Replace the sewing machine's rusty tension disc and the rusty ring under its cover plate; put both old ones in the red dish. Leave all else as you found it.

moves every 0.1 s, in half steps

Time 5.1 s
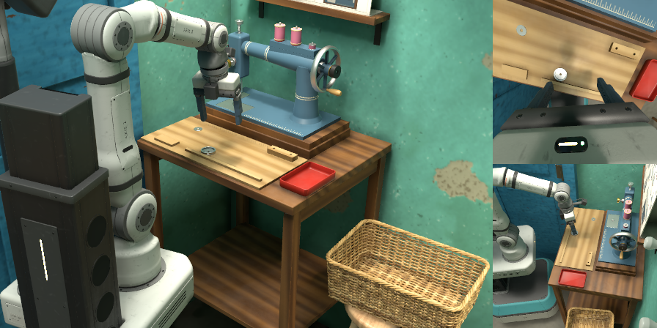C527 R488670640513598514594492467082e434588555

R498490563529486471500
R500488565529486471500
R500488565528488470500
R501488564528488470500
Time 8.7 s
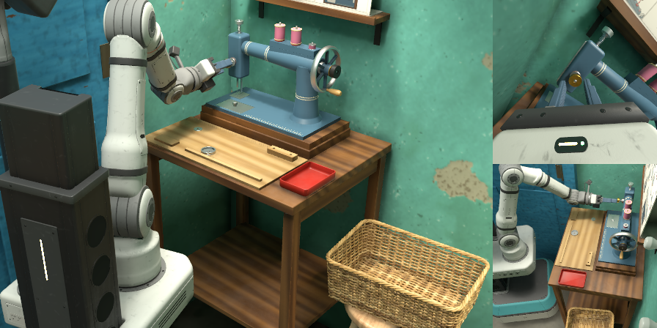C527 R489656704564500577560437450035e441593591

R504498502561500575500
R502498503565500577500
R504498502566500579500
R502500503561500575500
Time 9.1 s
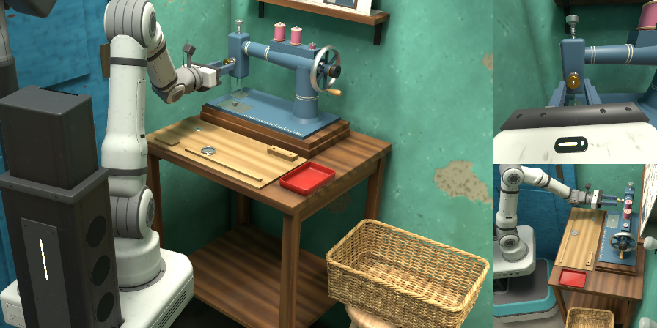C527 R490655705564500576576502436035e441593591

R503500501539500549500
R500498500516500521500
hold
hold
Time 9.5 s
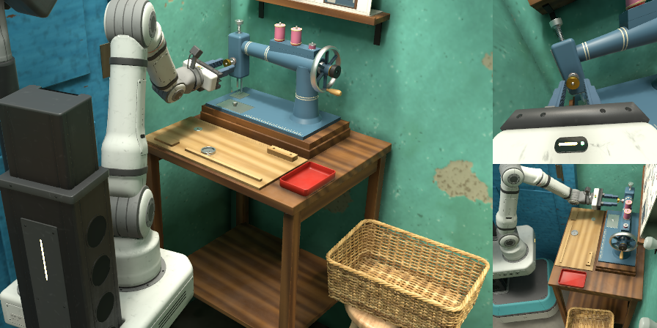C527 R490655705564500576575521437035e441593591

hold
R500500500
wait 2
R502498503
R502496506
R503496508
R502496506
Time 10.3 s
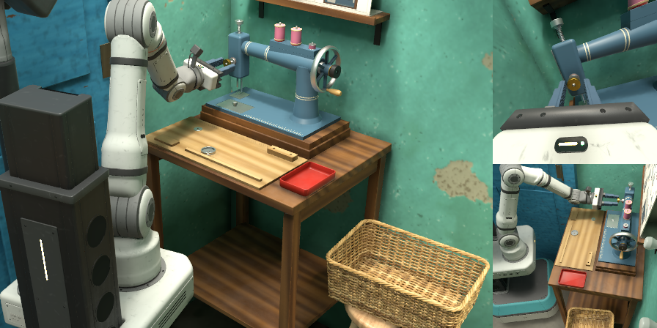C527 R490655706564500576575521437035e441593592

hold
hold
R500500500500500500466
hold
hold
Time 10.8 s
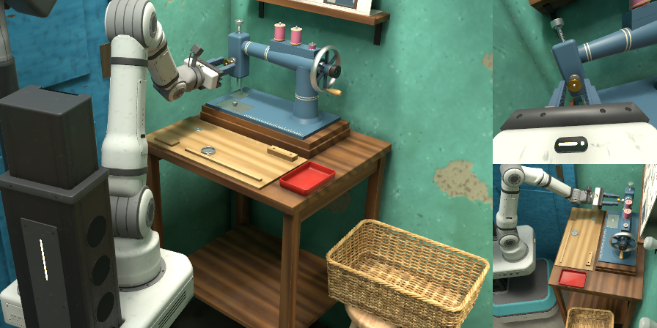C527 R490655707564500576575521437031e441593592

hold
hold
hold
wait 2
R502500499471500464500
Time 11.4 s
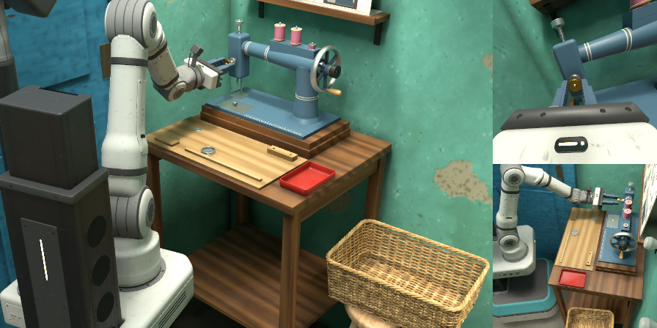C527 R490655707564500577575520437026e441593592

R502500499441500429500
R502500499425500408500
R502500499422500407500
R502500499424500406500
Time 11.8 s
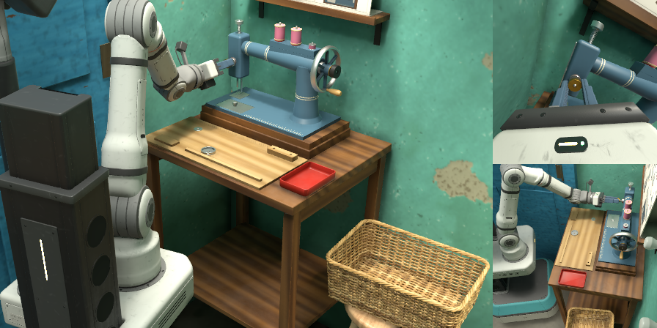C527 R490655707564500577563444447026e441593592

R500500500424500406500
R500500500424500406500
R500500500422502407500
R500500500424502406500
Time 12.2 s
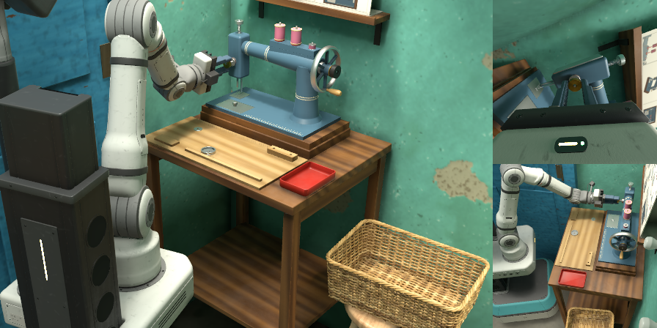C527 R490655707565500576511401491026e441593592

R500500500424500406500
R500500500424500406500
R500500500422500407500
R500500500422500407500
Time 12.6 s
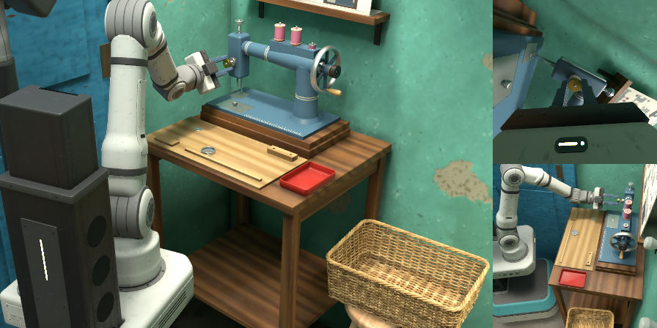C527 R490654707565500576452423541025e441594592

R500500500422498407500
R500500500424498406500
R500500500424498406500
R500500500424500406500
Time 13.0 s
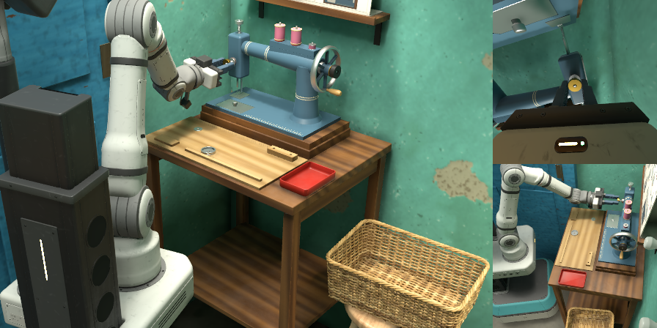C527 R490654707565500576424494564025e441594592

R500500500422500407500
R500500500422500407500
R500500500422500407500
R500500500422500407500
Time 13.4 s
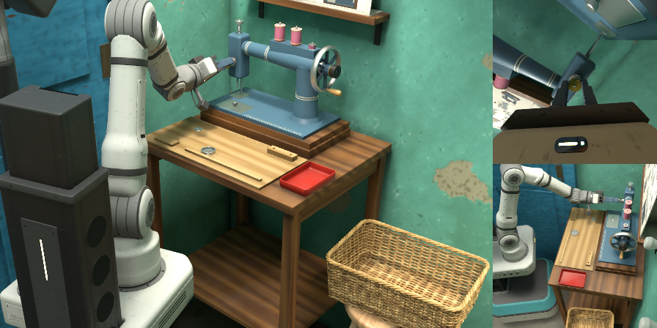C527 R490654707565500576440562551025e441593592

R500500500424500406500
R500500500424500406500
R500500500424500406500
R500500500422500407500
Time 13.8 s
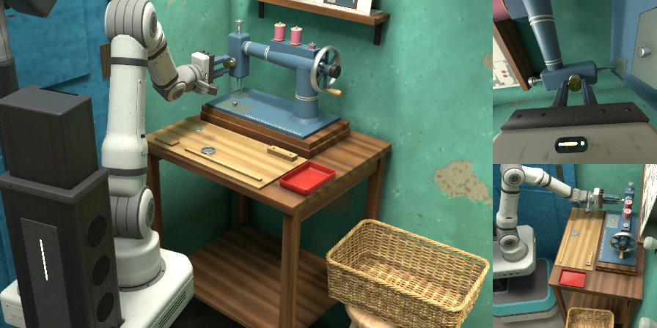C527 R490654707565500576503600498025e441594592

R500500500422500407500
R500500500422500407500
R500500500428500413510
R500500500453498443508
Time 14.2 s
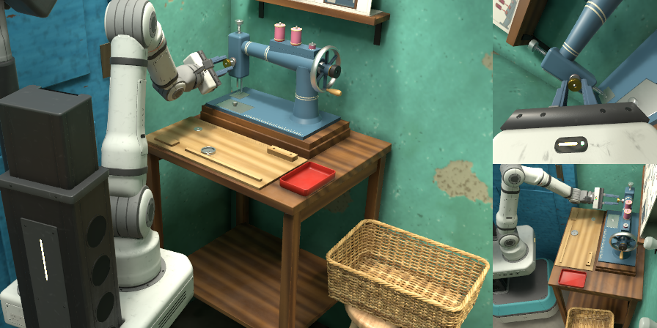C527 R490655707565500576556568452025e441594592

hold
R502498499497500495500
R500498500506500506500
R500500500530500535500
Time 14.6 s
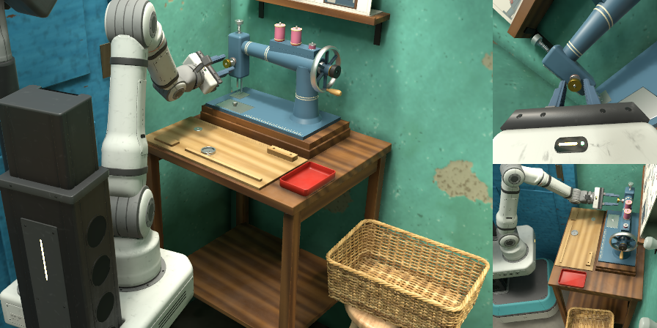C527 R490654707564500577557567452033e441593592

R500500500557500568500
R500500500573500589500
R499498498578500593500
R499498498578500593500
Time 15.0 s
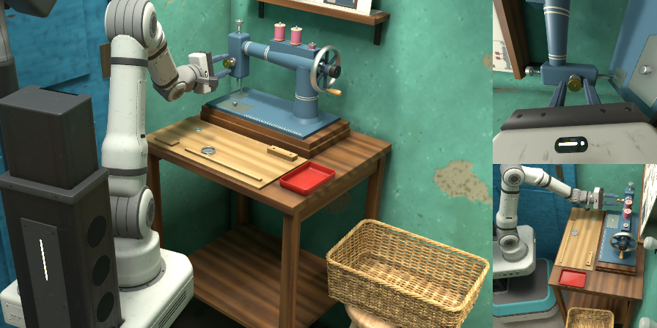C527 R490654707564500576506600496033e441593592

R500500500578500593500
R500500500576500594500
R500500500576500594500
R500498500578500593500
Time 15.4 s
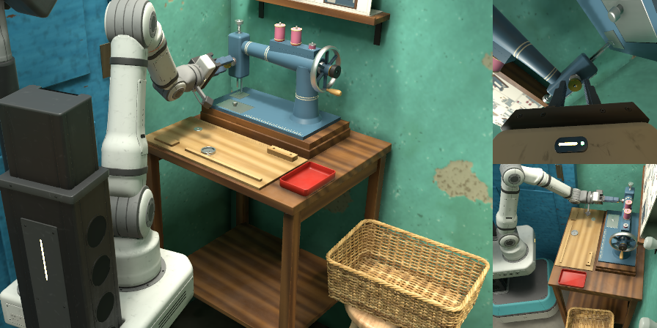C527 R490654706564500576447573544033e441593592

R500500500578500593500
R500500500578500593500
R502500499576500594500
R500500500576500594500
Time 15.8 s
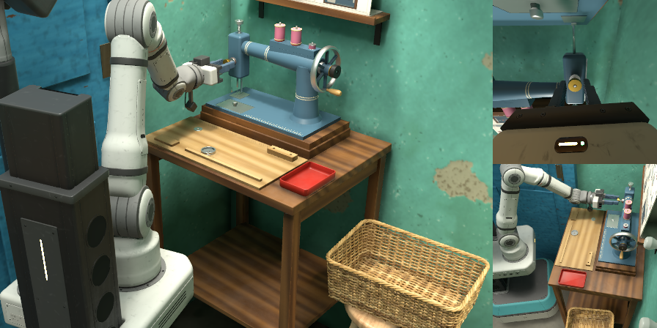C527 R490655707564500577423498564033e441593592

R500500500578500593500
R500500500578500593500
R500500500576500594500
R500500500576500594500
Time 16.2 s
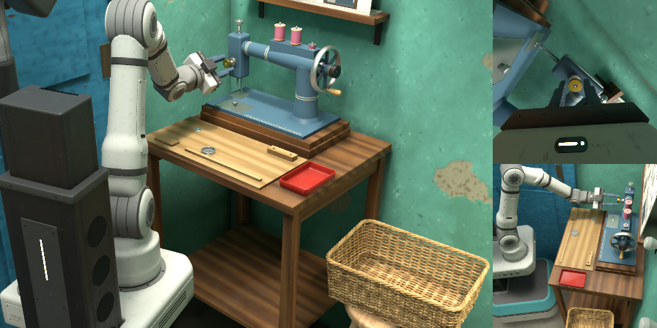C527 R490655707564500577443432547033e441593592

R499498498578502593500
R500500500578502593500
R500500500576500594500
R500500500576498594500
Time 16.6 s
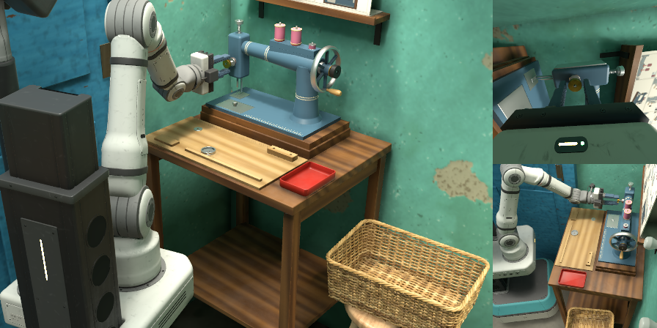C527 R490655707564500576508401493033e441594592

R500500500578500593500
R500498500578500593500
R500500500576500594500
R502498499576500594500
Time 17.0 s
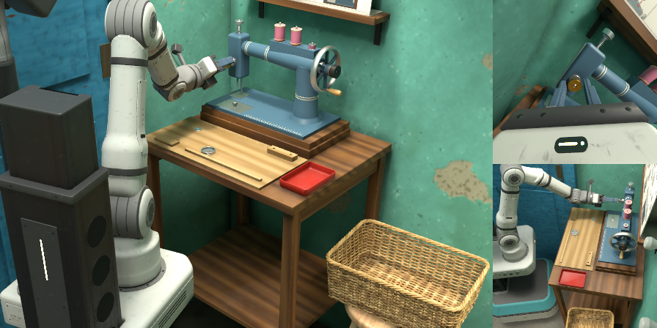C527 R490654707564500577562441448033e441593592

R500500500578500593500
R500500500578500593500
R500500500572500587500
R499498498547500557500
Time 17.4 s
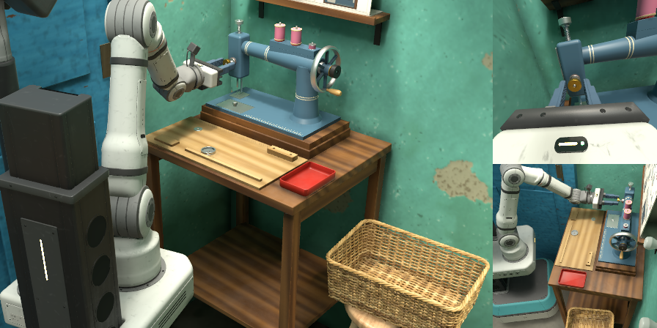C527 R490654707564500576576515436033e441593592

R500500500521500525500
hold
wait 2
R500500500500500500467
hold
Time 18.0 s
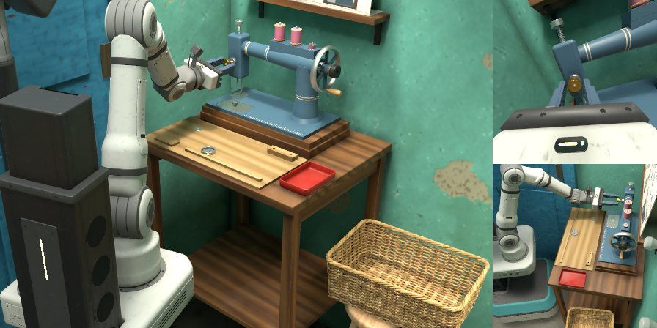C527 R490655707564500576575522437033e441594592

hold
hold
hold
hold
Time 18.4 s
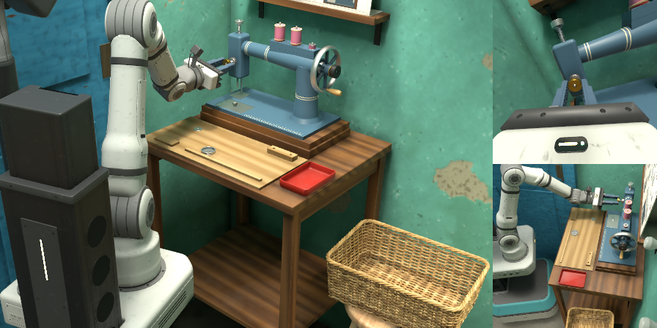C527 R490655707564500577575522437025e441594592

R499498498483500482500
R499498498456500448500
R499498498433500420500
R499498498425500408500
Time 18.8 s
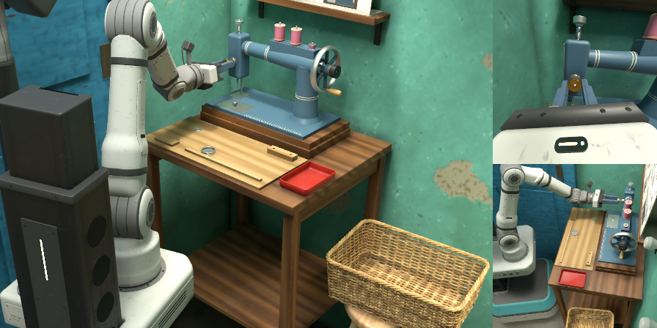C527 R490655707565501576574473438025e441593592

R499498498424500406500
R499498498424500406500
R499500498424500406500
R499500498424500406500
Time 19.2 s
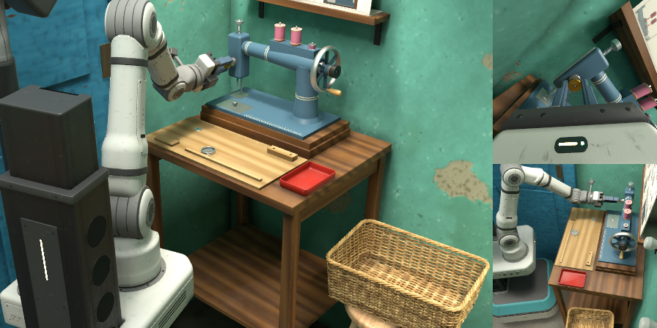C527 R490655707564500576534411471025e441593592

R500500500421500406500
R500500500421500406500
R500500500424500406500
R499500498424500406500
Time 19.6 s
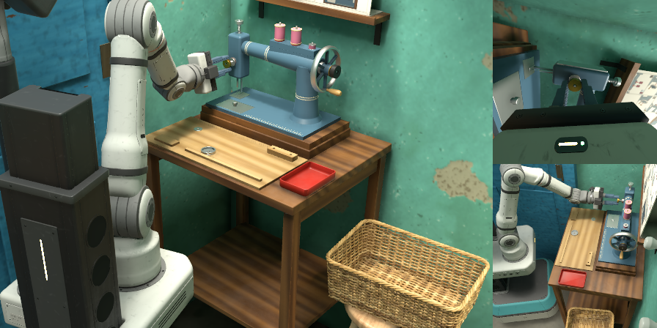C527 R490654707565500576473407523025e441593592

R499500498424500406500
R499500498422500407500
R500500500422500407500
R499500498422498407500
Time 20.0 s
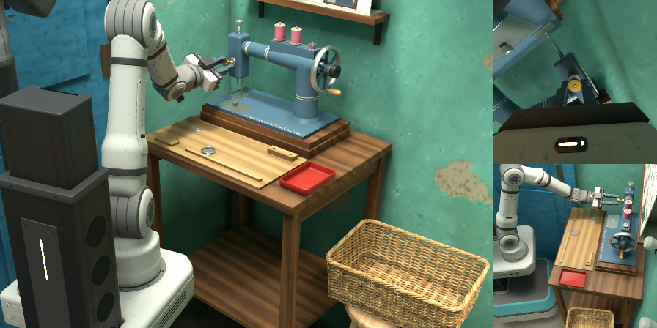C527 R490654707565500576429464561025e441593592

R499500498424498406500
R500500500424498406500
R500500500424500406500
R500500500422500407500
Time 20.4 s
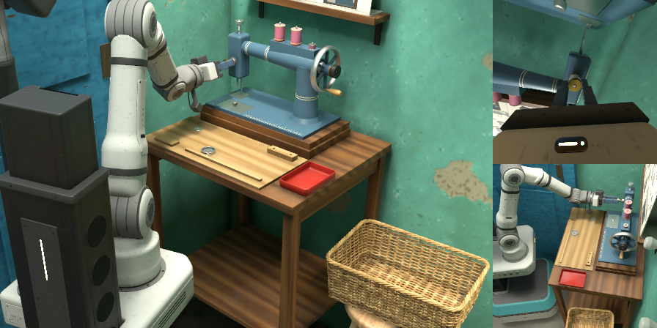C527 R490654707565500576432544558025e441593592

R500500500422500407500
R499500498422500407500
R499500498422500407500
R502500499424500406500
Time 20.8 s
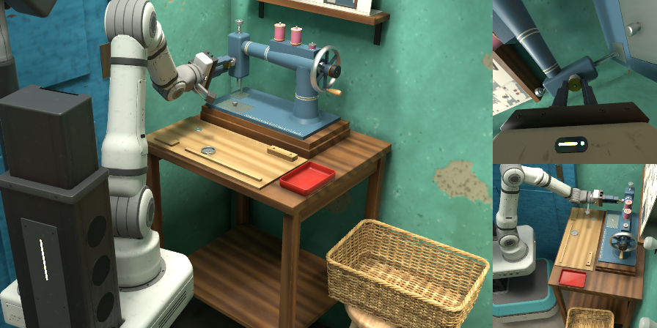C527 R490654707565500576471593524025e441593592

R502500499424500406500
R501500497424500406500
R501500497422500407500
R499500498422500407500
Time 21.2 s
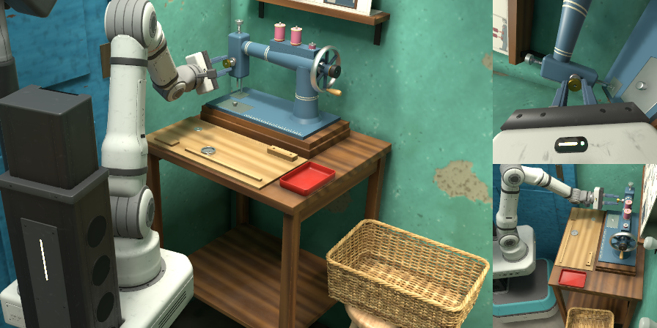C527 R490655707564500576540585466025e441593592

R500500500439500425510
R500500500468500459508
hold
R499498498499500498500
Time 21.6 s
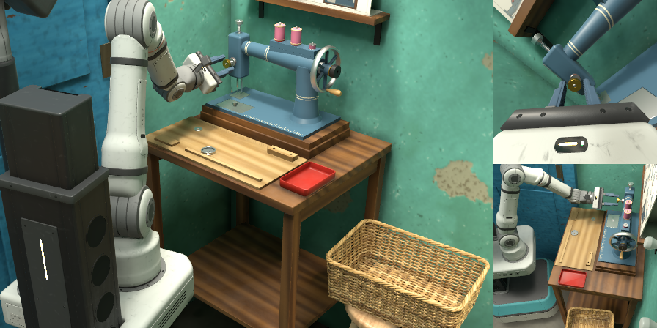C527 R490655707565500576559564450033e441594592

R499498498516500521500
R500498500545500554500
R500500500567500580500
R500500500575500592500
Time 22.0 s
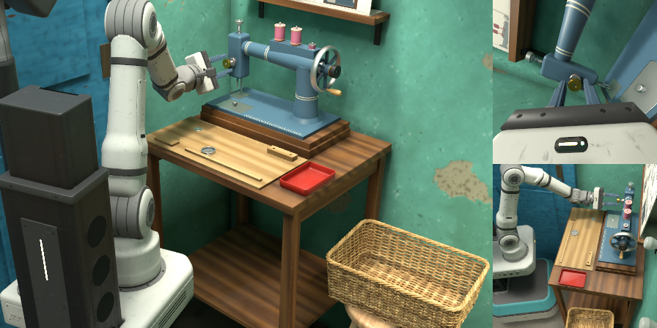C527 R490655706565500576529593476033e441593592

R502500499576500594500
R502498499578500593500
R500500500578500593500
R500500500578500593500
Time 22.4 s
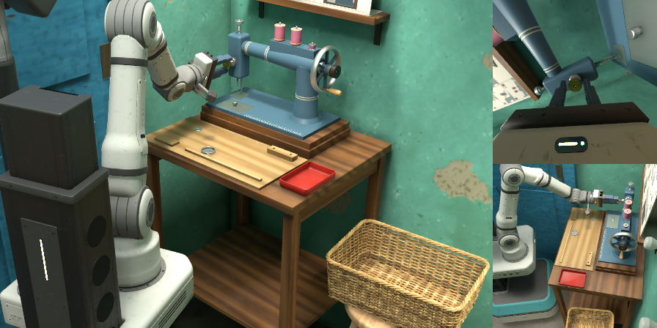C527 R490654706564500577467590528033e441593592

R500500500578500593500
R500500500578500593500
R500500500576500594500
R500500500576500594500
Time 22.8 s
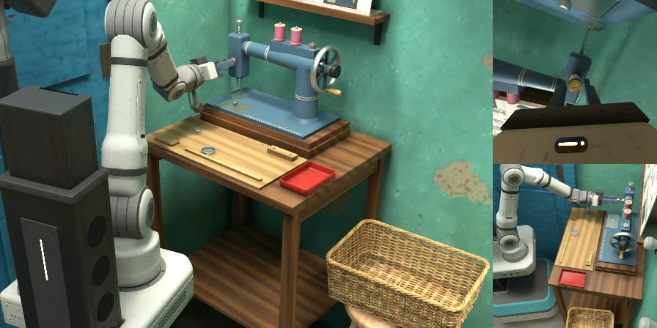C527 R490655706564500577427529561033e441593592

R500498500578500593500
R500500500578500593500
R500500500576500594500
R500500500576500594500
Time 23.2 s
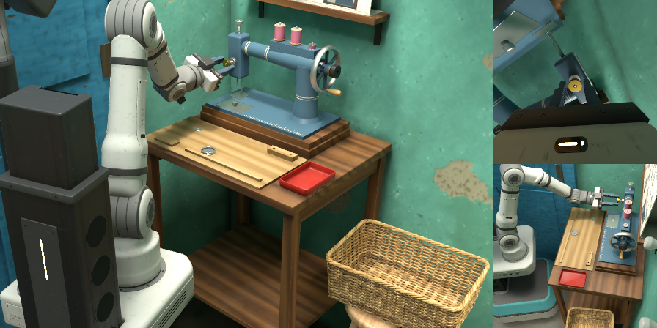C527 R490655706564500577434449555033e441593592

R500498500578502593500
R500500500578502593500
R500500500576500594500
R499500498576498594500
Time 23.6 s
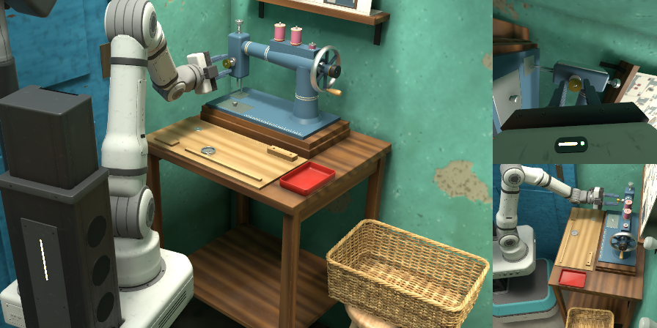C527 R490655707564500576485402513033e441593592

R500500500578500593500
R500500500578500593500
R500500500576500594500
R501498497576500594500
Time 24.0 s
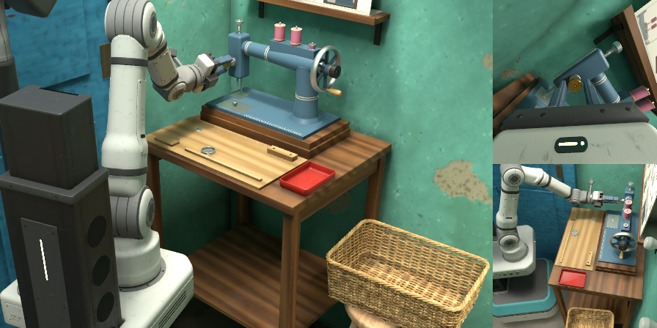C527 R490655706564500577545419462033e441593592

R500498500576500594500
R500500500578500593500
R500500500578500593500
R500500500576500594500
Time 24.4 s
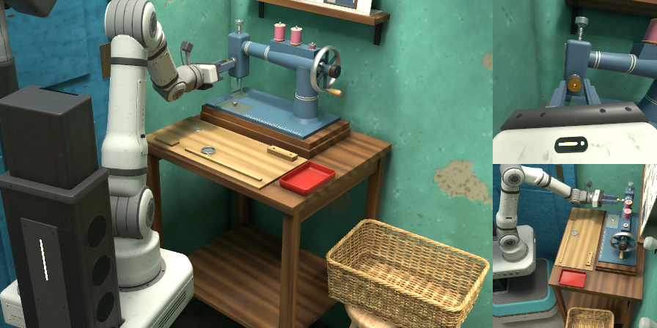C527 R490655706564500577576489436033e441593592

R500500500561500575500
R500500500534500540500
R500500500
hold
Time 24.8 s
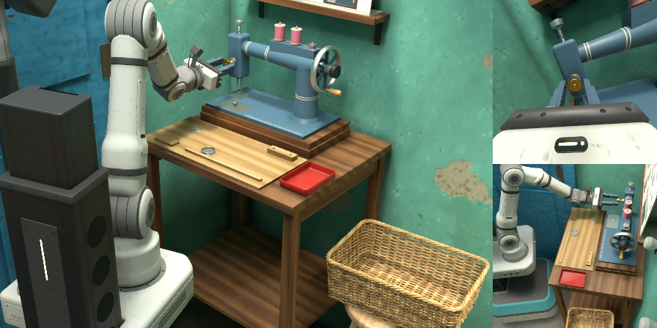C527 R490655706564500577575522437033e441593592

hold
hold
R500500500500500500467
hold
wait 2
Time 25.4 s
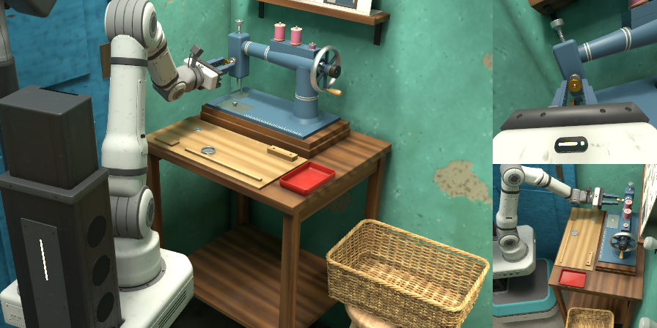C527 R490655707564500577575522437026e441593592

hold
hold
R500500500494500494500
R500500500470500465500
R500500500443500432500
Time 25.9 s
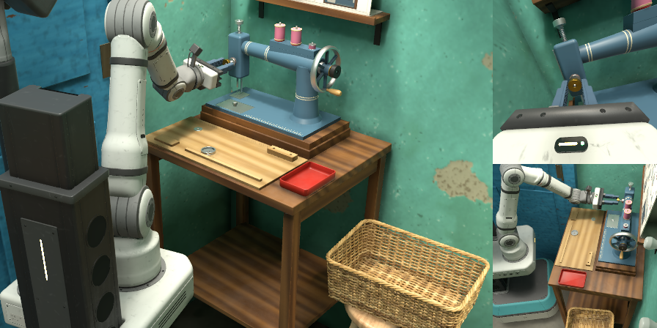C527 R490655707564500577576511436025e441593592

R500500500427500411500
R500500500424500406500
R500500500424500406500
R500500500424500406500
